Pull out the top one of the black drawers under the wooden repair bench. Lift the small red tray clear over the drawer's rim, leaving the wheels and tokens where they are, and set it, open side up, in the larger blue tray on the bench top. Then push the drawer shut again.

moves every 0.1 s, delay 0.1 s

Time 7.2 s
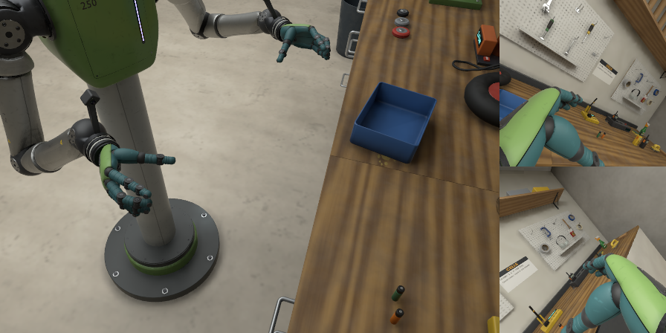C547 R461629364598507480482476405096t515488623i521606624m504606625r487607622l472604602e357683426 L536632474491516402407533514096t515512623i521394624m504394625r487393622l472396602e459666576

hold
R501505499499499501500
R502512498498499503500
R504522497496497506500
R507531496494495509500
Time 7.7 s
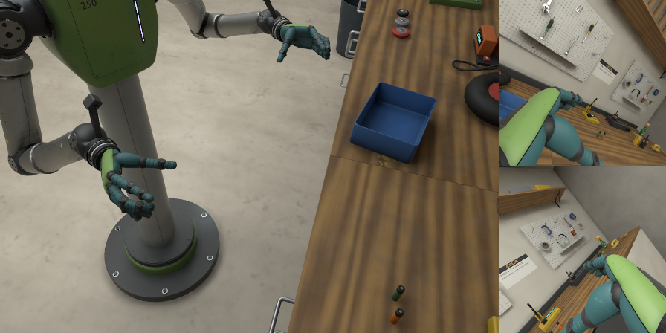C547 R463635364598511482486472405096t515488623i521606624m504606625r487607622l472604602e354683426 L536632474491516402407533514096t515512623i521394624m504394625r487393622l472396602e459666576

R509535494492494512500
R511535494491493513500e480488474
R512532494491493514500e483487469
R511530494491493514500
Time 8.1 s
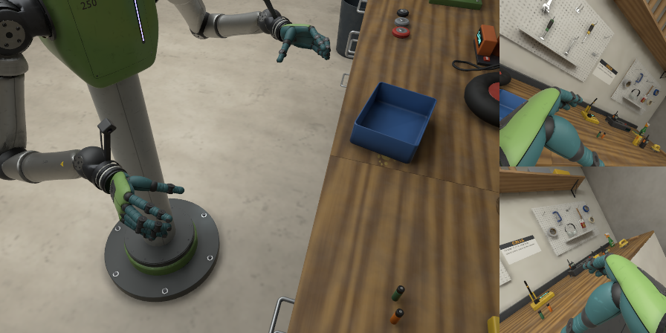C547 R467650361595528489502458409096t515488623i521606624m504606625r487607622l472604602e346678416 L536632474491516402407533514096t515512623i521394624m504394625r487393622l472396602e459666576

R511529495491493514500
R511527495491494515500
R511526495491494515500
R510526496491494515500
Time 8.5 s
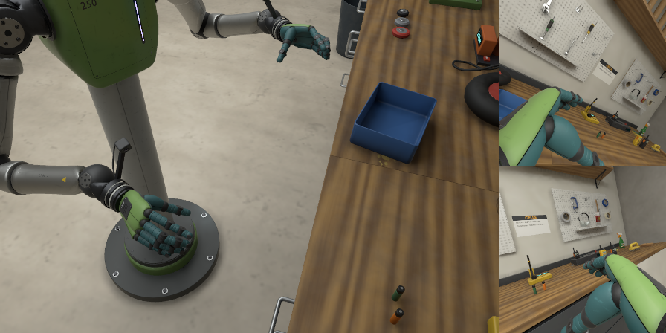C547 R472664359588547493521448417096t515488623i521606624m504606625r487607622l472604602e344673404 L536632474491516402407533514096t515512623i521394624m504394625r487393622l472396602e459666576

R510525496491494514500
R511524496491494514500
R511525496491495515500
R510525496491495515500
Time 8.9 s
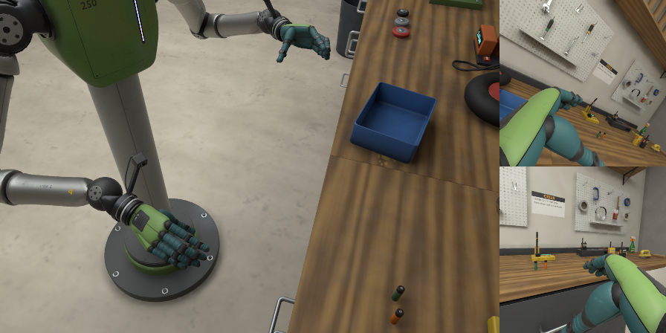C547 R476675358577564492539444427096t515488623i521606624m504606625r487607622l472604602e345667393 L536632474491516402407533514096t515512623i521394624m504394625r487393622l472396602e459666576

R511525496491494515500e510483475
R511525496491494515500e513484476
R511526497491494515500e515486479
R511527497492494514500e517487482
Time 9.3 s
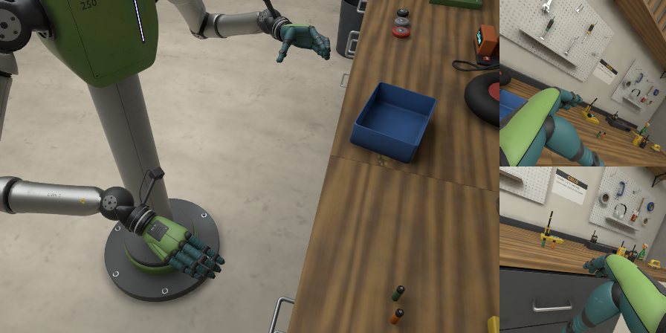C547 R480688356562578489558445440096t515488623i521606624m504606625r487607622l472604602e351660383 L536632474491516402407533514096t515512623i521394624m504394625r487393622l472396602e459666576

R512528496492494514500
R512529496492494515500
R512529497492493514500
R513531497492492514500
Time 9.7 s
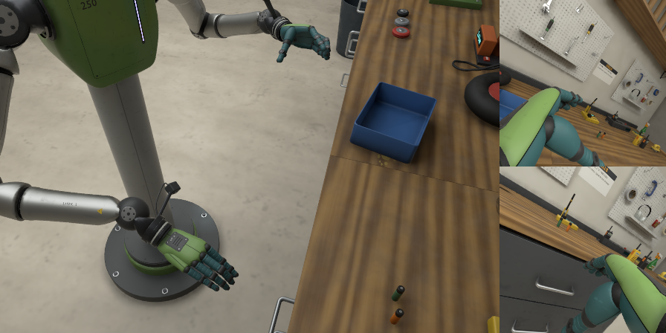C547 R484701354545588483574453453096t515488623i521606624m504606625r487607622l472604602e360656377 L536632474491516402407533514096t515512623i521394624m504394625r487393622l472396602e459666576

R514535496492492514500
R516537495492491514500
R519538493493492511500
R523536490496493506500
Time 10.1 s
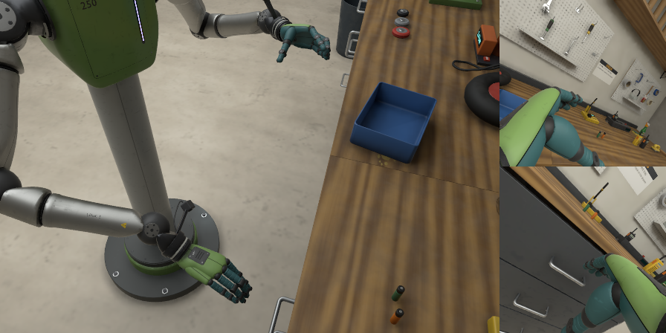C547 R491717351530593477588464468096t515488623i521606624m504606625r487607622l472604602e375654375 L536632474491516402407533514096t515512623i521394624m504394625r487393622l472396602e459666576

R523529491498495503500
R518516491
R511507495
hold
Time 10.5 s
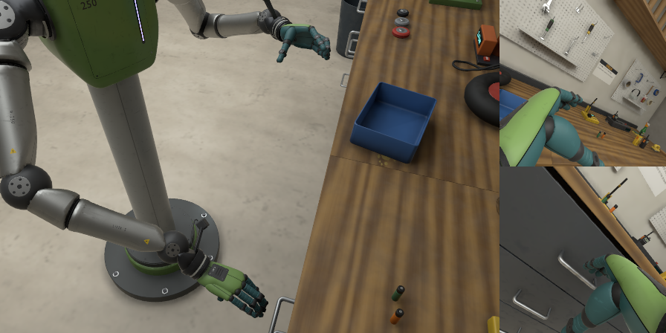C547 R499726348528593477590466473096t515488623i521606624m504606625r487607622l472604602e387654378 L536632474491516402407533514096t515512623i521394624m504394625r487393622l472396602e459666576

R501500500
hold
hold
R503502499
R506504498
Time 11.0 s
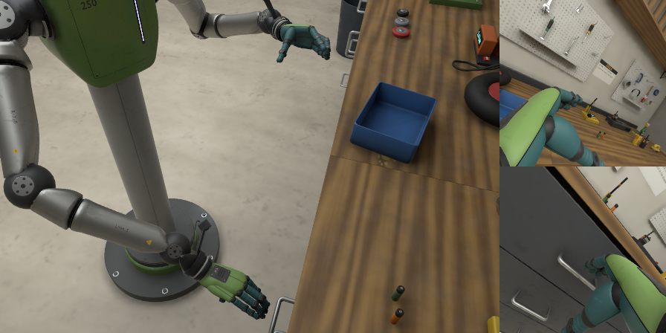C547 R499726348529593477590466473096t515488623i521606624m504606625r487607622l472604602e388654379 L536632474491516402407533514096t515512623i521394624m504394625r487393622l472396602e459666576

R512507496
R518511495
R519513494
R516514495
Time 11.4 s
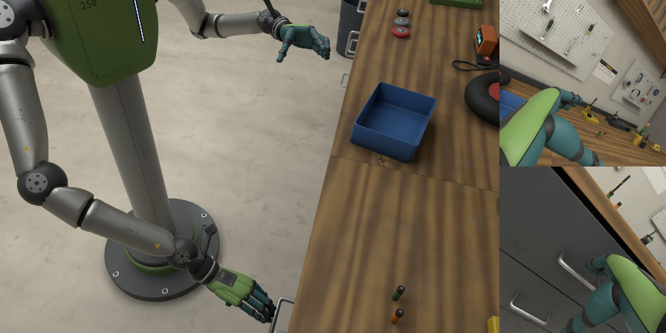C547 R505730346529593477590466473096t515488623i521606624m504606625r487607622l472604602e399654383 L536632474491516402407533514096t515512623i521394624m504394625r487393622l472396602e459666576

R511515496500501500500
R507515498
R503515499
R500514500
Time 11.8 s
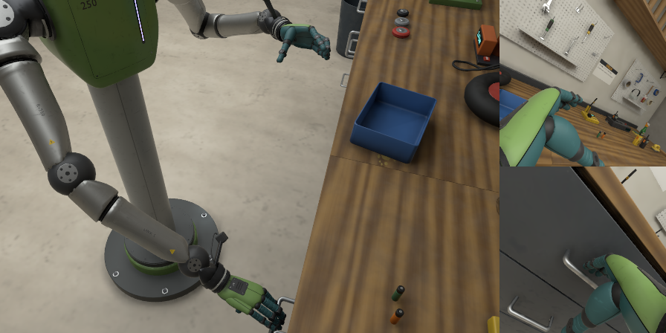C547 R510736344529593477590466472096t515488623i521606624m504606625r487607622l472604602e410655390 L536632474491516402407533514096t515512623i521394624m504394625r487393622l472396602e459666576

R494511503
R487505505
R477503506
R470503508i501493503
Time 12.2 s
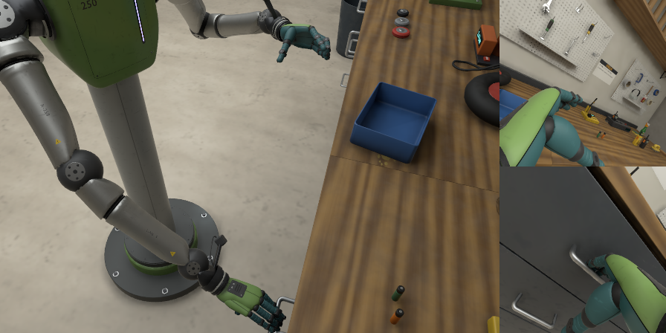C547 R507739346529593477589465472096t515488623i521611622m504606625r487608621l472604602e403659390 L536632474491516402407533514096t515512623i521394624m504394625r487393622l472396602e459666576

R463502510i501492503
R456502512i501491504e443511491
R451503514i500490504e442509495
R449503515r500498500
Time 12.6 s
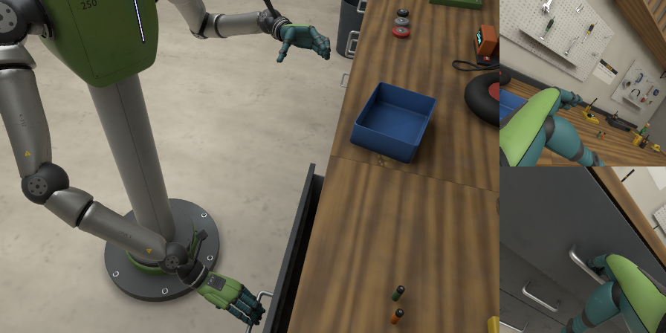C547 R491739350529593476589465472096t515488623i522610622m504606625r488608621l472604602e379664386 L536632474491516402407533514096t515512623i521394624m504394625r487393622l472396602e459666576

R448503515i499490504r500499500
R448504515i499490504
R448504515i499489503
R448504515i499490503
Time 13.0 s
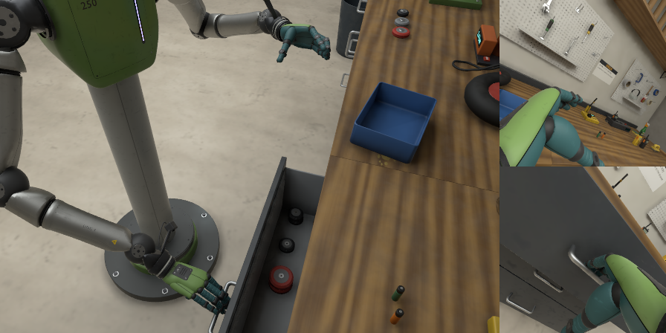C547 R470739357529593477589465472096t515488623i521607624m504606625r488607621l472604602e356666389 L536632474491516402407533514096t515512623i521394624m504394625r487393622l472396602e459666576

R448504515
R448504515i499491503
R449504515i499490503
R449504515
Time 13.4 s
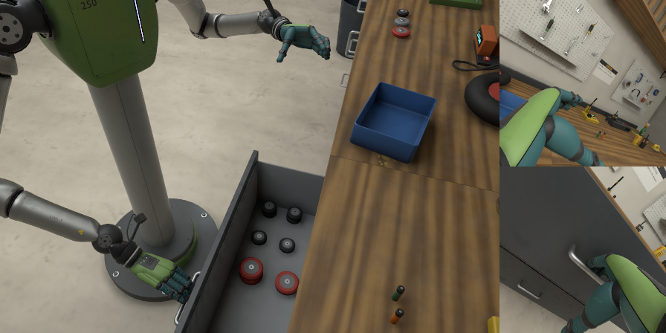C547 R449739363530593477589465472096t515488623i522608623m504606625r488607621l472604602e336665396 L536632474491516402407533514096t515512623i521394624m504394625r487393622l472396602e459666576

R450504515i499488504
R454504513
R460504511
R467504509
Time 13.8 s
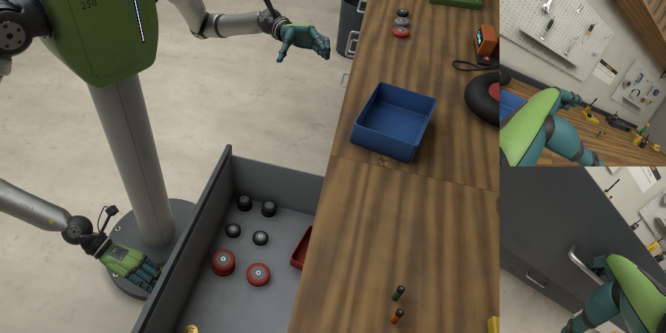C547 R430739369530593477589464473096t515488623i522607624m504606625r488607621l472604602e321662406 L536632474491516402407533514096t515512623i521394624m504394625r487393622l472396602e459666576

R474505507
R481505505
R488505503i498489503
hold
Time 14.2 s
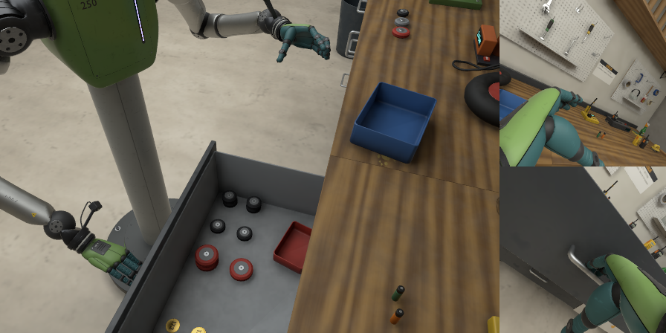C547 R421739372530592477589464473096t515488623i522606624m504606625r488607621l472604602e315660411 L536632474491516402407533514096t515512623i521394624m504394625r487393622l472396602e459666576

hold
L500501498r500501500
Ri499491502 L499505493t500494501i500506501m500506500r500506500l500504502
L498510486t500489501i500511501m500512500r500512500l500509504
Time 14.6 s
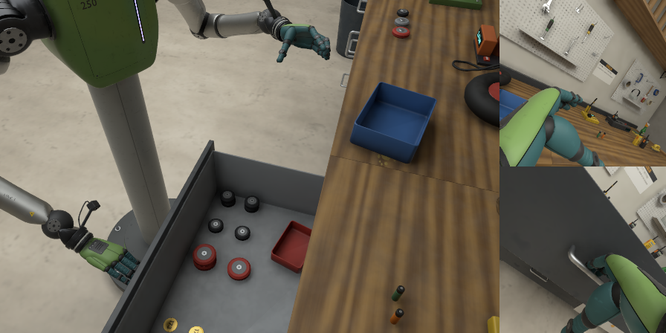C547 R421739372530592477589464473096t515488623i521605624m504606625r488607621l472604602e315660411 L536632473491516402407533514096t515512623i521395624m504394625r487394622l472396602e459666576

L497518478502502497500t500488501i500512501m500512500r500512500
Ri499492502 L496526473503505493500t500487500i500512500m500512500r500512500
L497528474505507489500t500488500i500511500m500512500r500512500l501506503
Ri499491502 L498526478506509487500t500488500i500511500m500512500r500512500l501510503e510509484
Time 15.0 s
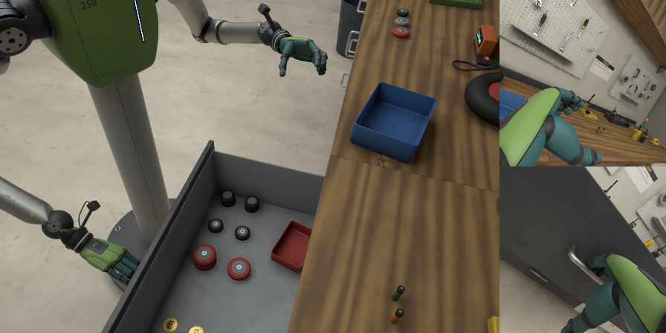C547 R420739372530593477589464473096t515488623i521604624m504606625r488607621l472604602e315660411 L534641463487520403410539520072t515496624i521410626m504409625r488409622l472405606e463669572

Ri499490503 L498524481507509486500t500489500i500510500m500511500r500511500l501512502
Ri499489503 L498522482507509485500t500489500i500504500m500502500r500504500l500509501
Ri499487503 L498520483507509485500t500501500m500501500r500501500l500501500
L498519483508508485500t500501500i500501500m500501500r500502500l500503500
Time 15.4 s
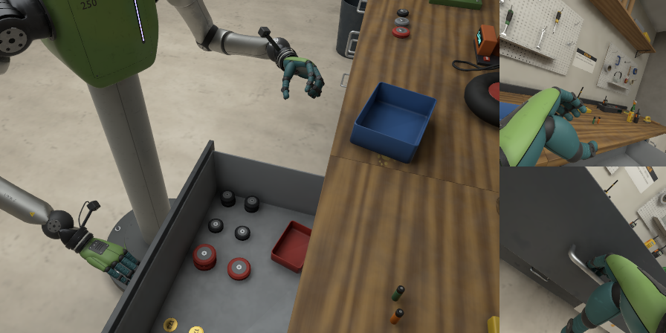C547 R420739372530593477589464473096t515488623i521604624m504606625r488607621l472604602e315660411 L533652455480533408425555536048t515483624i521420626m504419625r488420622l473417609e467673563

L498519484508508485500t501487498i500510499m500506499r500502500
L498518485508508485500t500498500i500502500m500502500l500502500
L498517485508508485500t500492499i500505499m500503499l500501500
Ri500489503 L497516485508508485500t499506500i500496500m500500501
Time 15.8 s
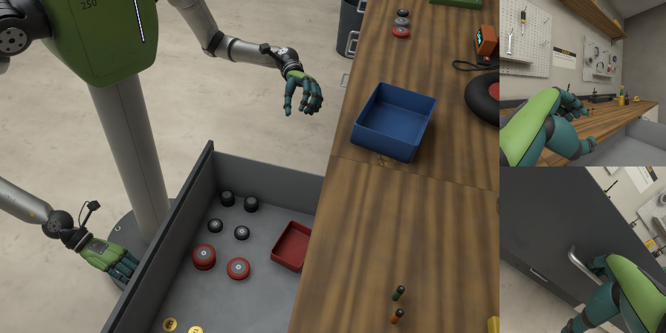C547 R421739372530593477589464473096t515488623i520601625m504606625r488607621l472604602e315660411 L532660448478549415444565552040t516479624i521425625m504423625r488422622l473419609e473674558

L497516485508508486500t500505500i500498500
Ri500490502 L498516485508507486500
R497504500 L498516485508507485500
Ri500490502 L497516485508507485500
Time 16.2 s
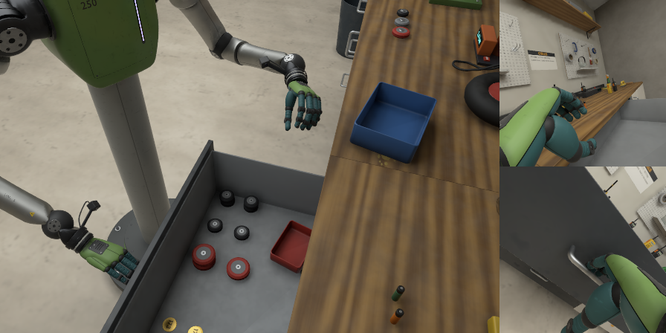C547 R420739372530593477589464472096t515488623i521601625m504606625r488607621l472604602e315660411 L531668442481563425466568565045t515483624i521423625m504423626r488422622l473420609e480673554

R498504500500500502500i500491502 L497515485509507486500
R498503500i500490502 L497516485509507486500
Ri500491502 L497516485509507486500
L497516485509507486500
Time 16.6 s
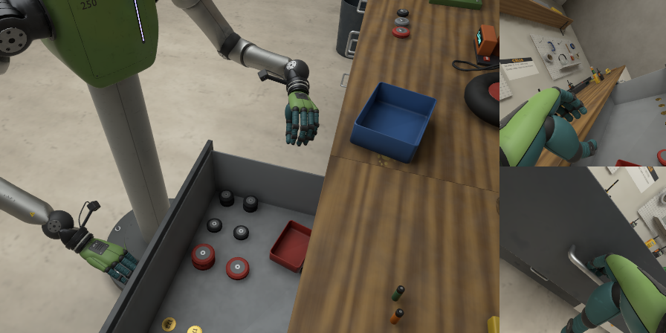C547 R420739372529593477590465473096t515488623i521599626m504606625r488607621l472604602e315660411 L530676436489576435488563576046t515484624i521423625m504423626r488422622l473420609e487671551

Ri499491502 L497516485509508485500
L497516485509508486500
Ri499492502 L497517485509507487500
Ri500492502 L496517484510507486500
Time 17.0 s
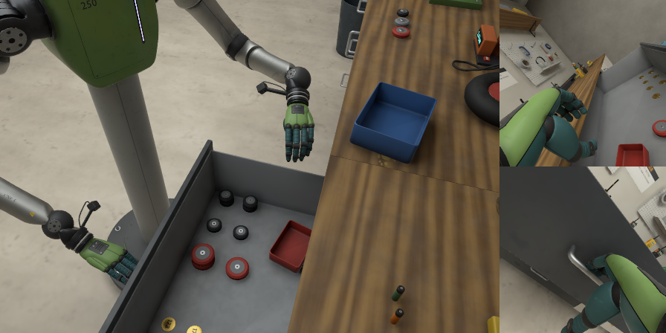C547 R420739372529593477590465473096t515488623i521599626m504606625r488607621l472604602e315660411 L530684430499585448510552585046t515484624i521423625m504423626r488422622l473420609e494670545

L496518483510508486500
L496518483510508487500
L496519482510508487500
L496520482509508487500
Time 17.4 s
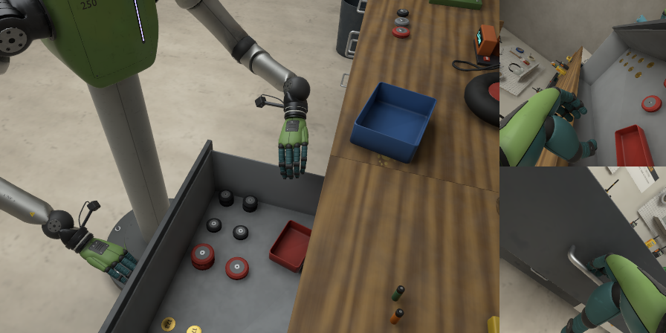C547 R420739372529593477590465473096t515488623i521600626m504606625r488607621l472604602e315660411 L528692423512591461530534589046t515484624i521423625m504423626r488422622l473420609e499668537

L496522481509509487500
L495523480510510487500
L495525478509510488500
L495528476508511489500
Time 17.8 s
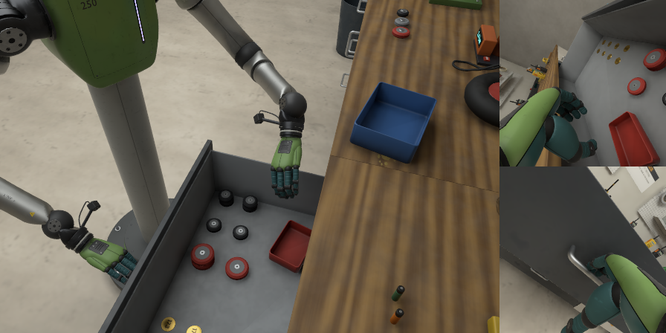C547 R420739372529593477590465473096t515488623i521600626m504606625r488607621l472604602e315660411 L527702415526592472547514587046t515484624i521423625m504423626r488422622l473420609e502668525

L496533473505510493500
Ri500492501 L496538470502510497500
L495541470501511499500
L496541472500511499500
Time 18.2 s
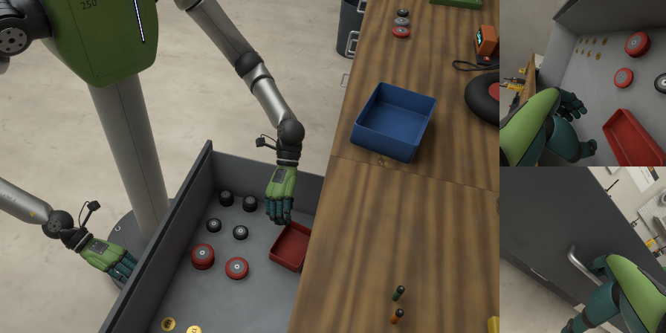C547 R420739372529593477590465473096t515488623i521598626m504606625r488607621l472604602e315660411 L526718402529592473561504579046t515484624i521423625m504423626r488422622l473420609e501668509

L497538478500510499500
L498533486500507500500
L498527492500504500500
L499520496
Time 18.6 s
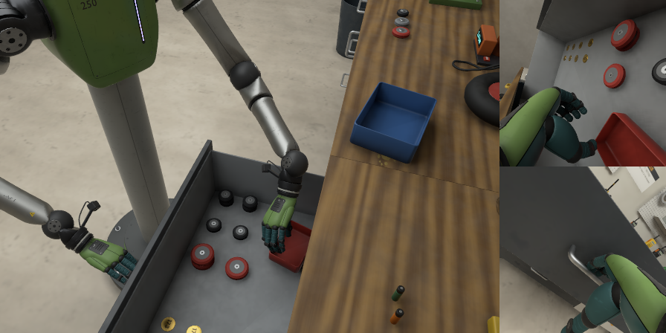C547 R420739372529593477590465472096t515488623i521598626m504606625r488607621l472604602e315660411 L525734394525592470571503570046t515484624i521423625m504423626r488422622l473420609e498666495

L500510499
hold
hold
L500506500t500497500i500502500m500504499r500503500l500503500
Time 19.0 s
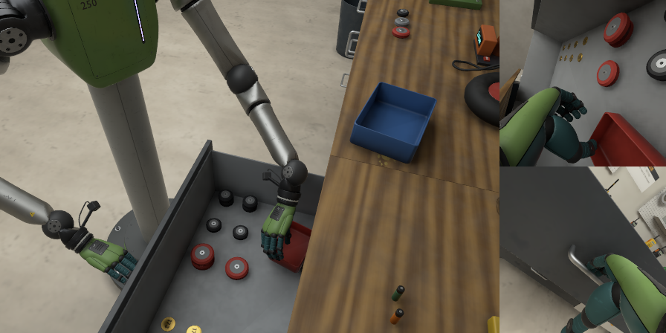C547 R420739372529593477590465473096t515488623i521598626m504606625r488607621l472604602e315660410 L524738393526592469572503570046t515484624i521423625m504423626r488422622l473420609e497666493

L500512499t500495500i500505500m500506499r500505500l500505500
Ri499493502 L499517499r500505500l500505500
L499519499t500496500i500505500m500505500r500505500l500505500
Ri499493502 L499520500t500497500i500504500m500504500r500505500l500505500
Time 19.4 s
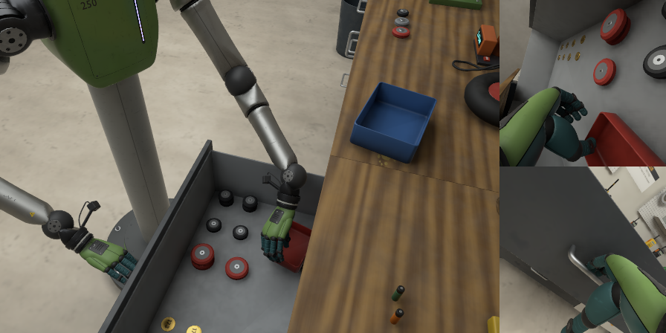C547 R420739372529593477590465473096t515488623i521599626m504606625r488607621l472604602e315660410 L524743393526592470571503570036t515480624i521428625m504429625r488427622l473425609e494665488

L500518500t500497500i500504500m500504500r500505500l500505500
L500515500t500497500i500504500m500504500r500505500l500505500
L500513500t499496500i500504500m500504500r500505500l500505500
L500508500i500504500m500504500r500505500l500505500
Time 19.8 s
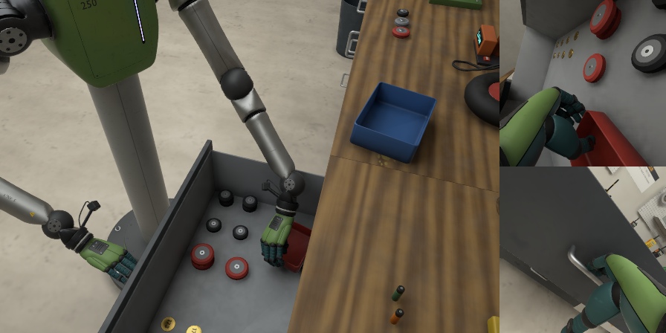C547 R420739372529593477590465473096t515488623i520599626m504606625r488607621l472604602e315660411 L524751393525592469571504570028t516476624i521433625m504434625r488433622l473431609e492662480

Ri500492501 Lt500496500i500504500m500504500r500505500l500505500
L500501500t500496500i500505500m500504500r500505500l500505500
Ri500493501 Lt500496500i500505500m500504500r500505500l500505500
Ri500492502 Lt500496500i500505500m500504500r500505500l500505500
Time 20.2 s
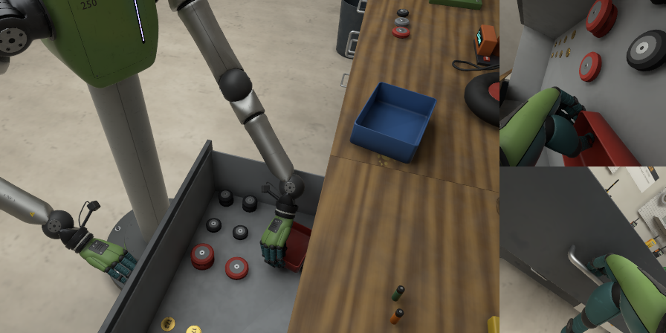C547 R420739372529593477590465473096t515488623i520598626m504606625r488607621l472604602e315660411 L524752393526592469571503570018t515472624i521438625m504439625r488439622l473438609e492662479

Ri500491502 L500501500t500496500i500505500m500504500r500505500l500505500
Ri500492502 Lt500496500i500505500m500505500r500505500l500505500
Ri500493501 L500501500t500496500i500506500m500505500r500505500l500505500
Lt500496500i500506500m500505500r500505500l500504500
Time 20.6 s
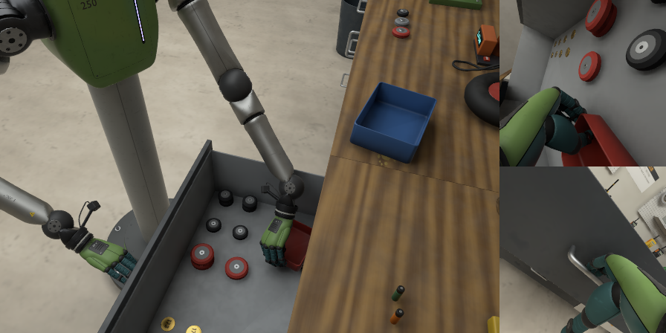C547 R420739372529593477590465473096t515488623i521598626m504606625r488607621l472604602e315660410 L524753393526592469571503570008t515467624i521444626m504444625r488445622l472444609e492661478

L500499500t500496500i500505500m500505500
Ri500492502 L500494500t500495500
L500487500t500493498i500506498m500501499r500504500l500504500
Ri500492502 L500477501t502478491i499514494m500504497l500504500
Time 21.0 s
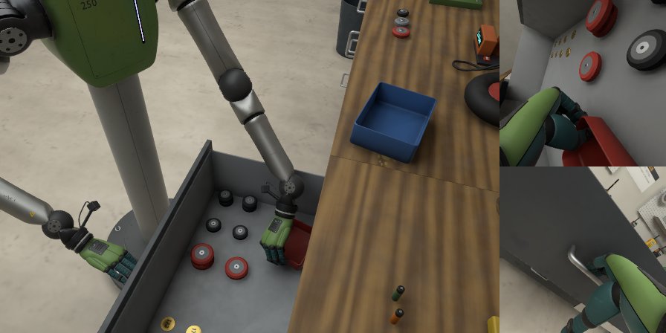C547 R420739372529593477590465473096t515488623i521598626m504606625r488607621l472604602e315660410 L524751393526592469571503570001t515464625i521447626m504449625r488449622l472447609e493664483

Ri500493501 L498467502500498500500t504465481i498521489m501507495
Ri500494501 L495458504500495500500t505462478i497522488m501509495r501506497
L494454506499494500500i497523488m501510495r502508496
L494456506499494501500t505464480i497525488
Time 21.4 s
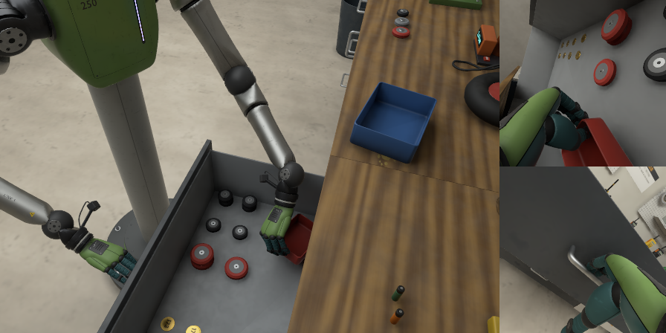C547 R420739372529593477590465473096t515488623i521597626m504606625r488607621l472604602e315660411 L523735394528592471568503573000t516460623i521448626m505450624r487453622l472451609e497668500

L495464506500494501500i497526487r501505498
L496473504500496500500r500502499
L498482504500498500500
L499491501
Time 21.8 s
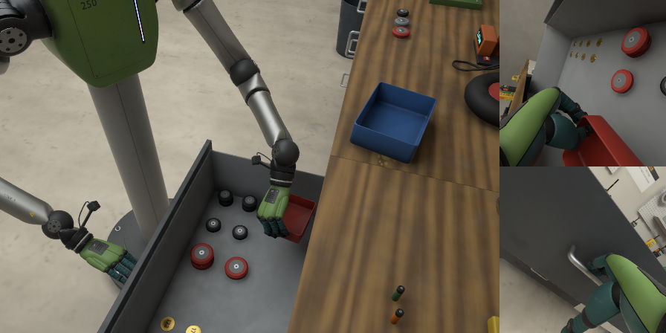C547 R420739372529593477590465473096t515488623i521598626m504606625r488607621l472604602e315660411 L521721397530592473562503578000t517461623i522448626m507451624r488455621l472451609e499669507

Ri500493501
hold
Ri500493502 L500500500
Ri500492502 L500498500
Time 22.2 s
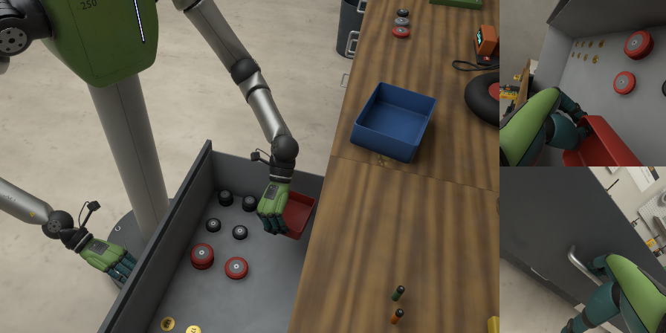C547 R420739372529593477590465472096t515488623i521597626m504606625r488607621l472604602e315660410 L521720397529592473562503578000t517461623i522448626m507451624r488454621l472451609e499669507

Ri500493502 L499491502500499500500
Ri500493501 L499482505
Ri500494501 L497469508500497500500
Ri499495501 L497458512501494500500
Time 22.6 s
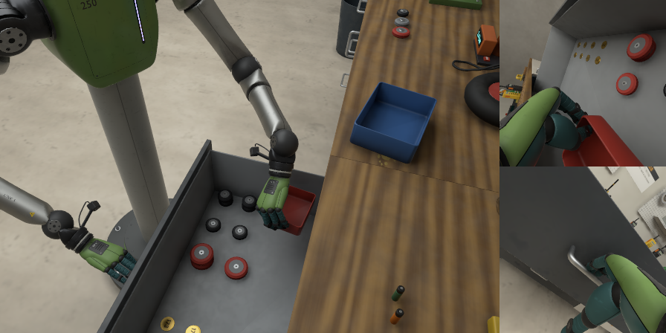C547 R420739372529593477590465472096t515488623i521597626m504606625r488607621l472604602e315660410 L520712399530592473560504580000t517461623i522448626m507451624r488454621l472451609e501668510

L501453517501492500500
L507452520501491500500
Ri500495501 L514455524501491500500
L520457527501492500500
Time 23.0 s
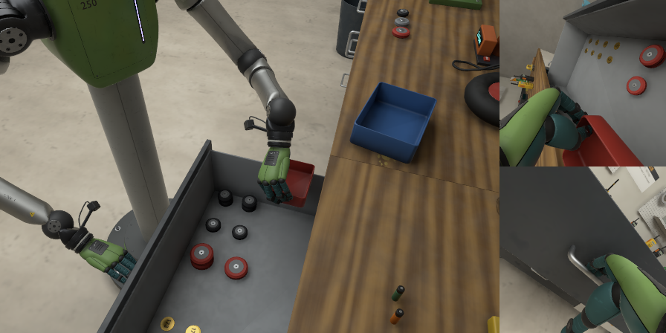C547 R420739372529593477590465473096t515488623i520599626m504606625r488607621l472604602e315660411 L523691408534592478549502587000t517461623i522448626m507451624r488454621l472451609e505665519

L524460529501493500500t502464479m498510494r501503498
L528462529501495499500
L531466528501496499500
L533468528501497500500t503464480m500509495
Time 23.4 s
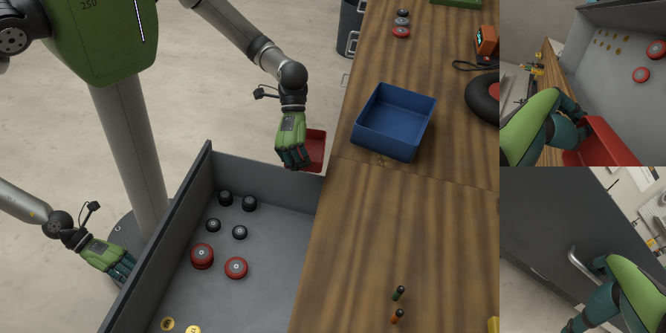C547 R420739372529593477590465473096t515488623i521599626m504606625r488607621l472604602e315660411 L535675421536592482542501591000t517461623i522448626m505451624r488454621l472451609e513658528

L536470529501498500500
Ri500496501 L539473528
L542479527502500500500e511483511
L545483526502501499500t502464480m497510494r500502499
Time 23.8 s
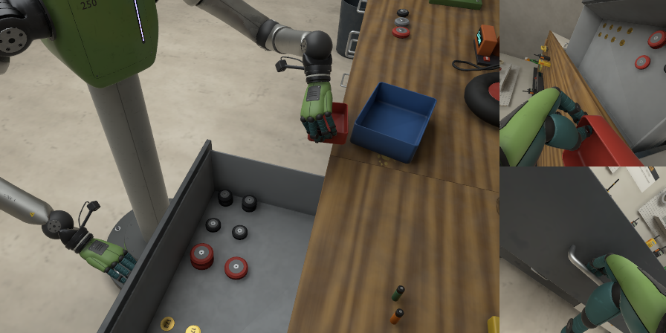C547 R420739372529593477590465473096t515488623i521599626m504606625r488607621l472604602e315660411 L552663434536592484540500592000t517461623i522448626m508451624r488455621l472451609e519650534

L547488526
L549491525501501499500
L550495523501502499500
L551497522501502499500
